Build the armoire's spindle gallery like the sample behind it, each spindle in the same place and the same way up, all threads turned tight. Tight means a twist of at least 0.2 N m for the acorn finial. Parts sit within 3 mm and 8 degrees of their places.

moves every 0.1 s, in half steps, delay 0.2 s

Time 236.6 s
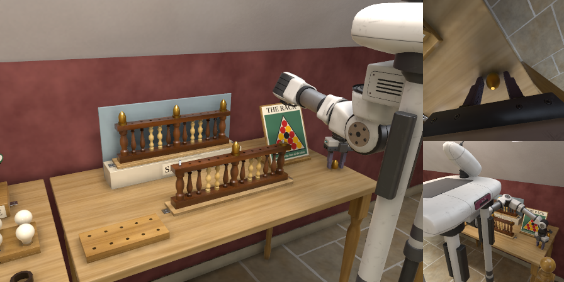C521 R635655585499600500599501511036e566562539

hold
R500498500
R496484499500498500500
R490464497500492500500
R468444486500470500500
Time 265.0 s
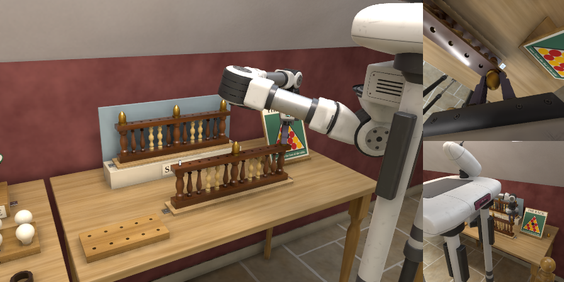C521 R569615553500600500513500599027e517548480

R500500500500596500500
R500500502500622500500
R500500502500630500500e494534503
R502500502500630500500
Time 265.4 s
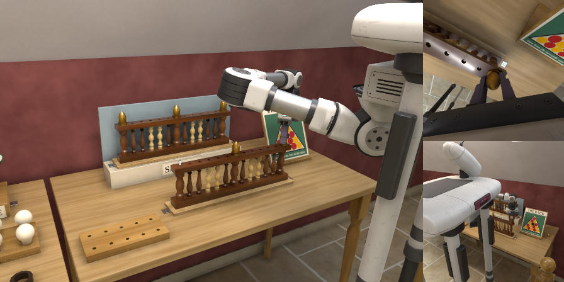C521 R569615553500600500543500590026e516550480

R502500502500630500500
R502500502500630500500
R501500504500632500500
R503500504500630500500
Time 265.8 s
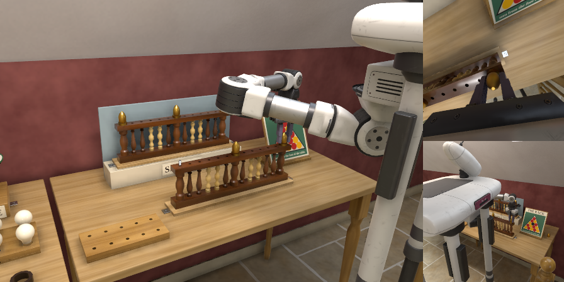C521 R569615553500600500597500523026e515556480

R503500504500630498500e497526504
R506500503500630498500
R506500503500632498500
R506500503500632498500
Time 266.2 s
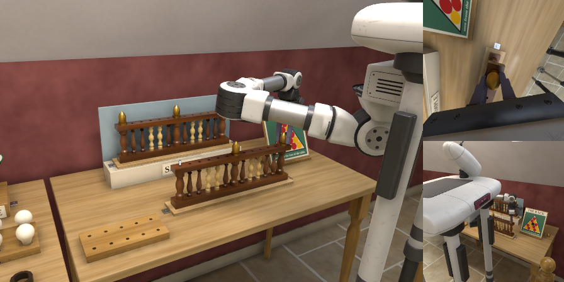C521 R568615553499600500579501438026e515559480

R506500503500630498500e499522504
R508500501500630498500
R508500501500630500500
R508500501498632500500
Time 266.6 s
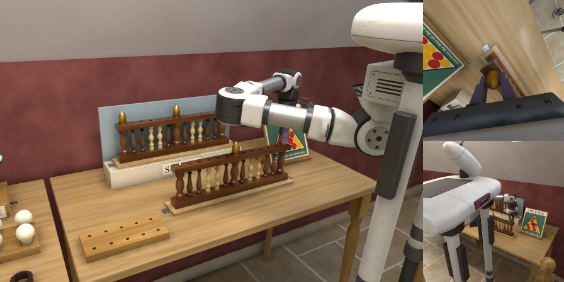C521 R568615553499600500501500400026e514563480

R506500499498632500500e499520504
R506500499498630498500
R506500499498630498500
R506500499498630500500
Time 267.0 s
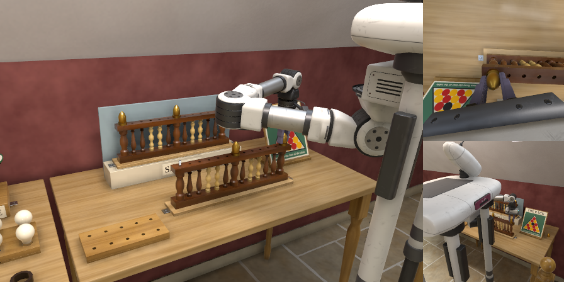C521 R568615553499600501422500437026e514566481

R506500499500624500500
R504500501500582500500
R504500501500536500500
hold
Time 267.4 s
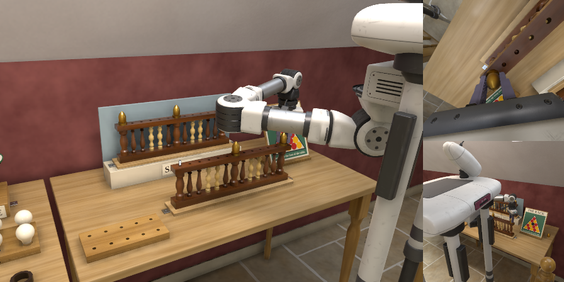C521 R569615553499600500402499519027e515569481

hold
R504500499500522500500
R504500499500538500500
R504500499500534500500
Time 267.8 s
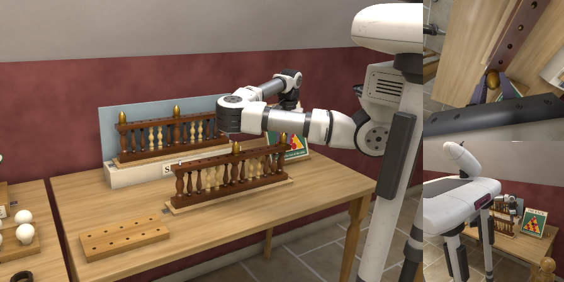C521 R569615553499600500406499534027e515569482

hold
hold
hold
R502500498500500500510
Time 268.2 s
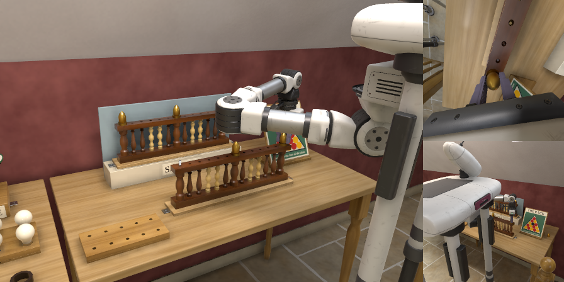C521 R569615553500600501414499550026e515569481

R502500498500500500509
hold
hold
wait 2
R500500500500474500500e500506502
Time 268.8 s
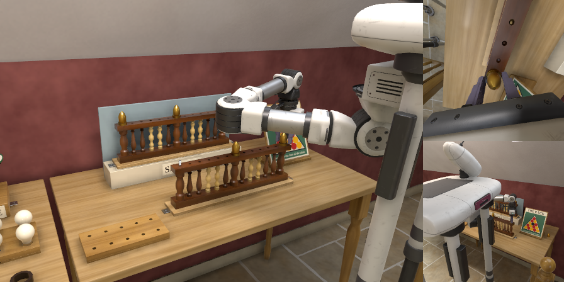C521 R569615553500600501414499550035e515569482

R500500500500428500500
R500500500500392500500
R500500500500378500500
R500500500500374498500
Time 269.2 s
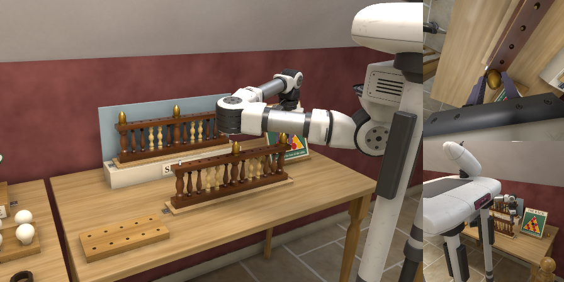C521 R569615553499600501402499522035e515570482

R500500500500374498500
R500500500500374500500
R500500500500374500500
R500500500500374500500
